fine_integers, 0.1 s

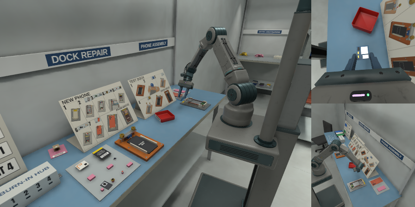R 465 -230 110, 9 52 -85, 99 -16 1, 40. Camera 47 947 614, 44 -80 -42, -88 -48 -1
46486,-23046,11007,-20697,-17639,-6033,3981

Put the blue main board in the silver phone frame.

45760,-28988,10937,-20805,-17734,-5884,8
